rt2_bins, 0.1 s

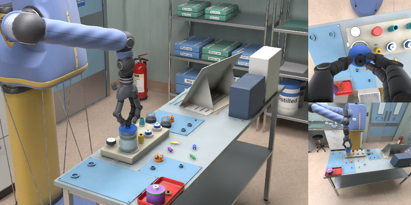R 666 -218 149, 0 0 -100, 21 98 0, 35, tips 0 -30 177, 15 28 178, -15 28 178. Base. Camera 1766 -1875 1052, -46 80 -38, 87 50 0

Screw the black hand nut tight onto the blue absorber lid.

0 129 129 128 128 128 165 196 128 128 128 128 128 128 128 128 128 128 128 128
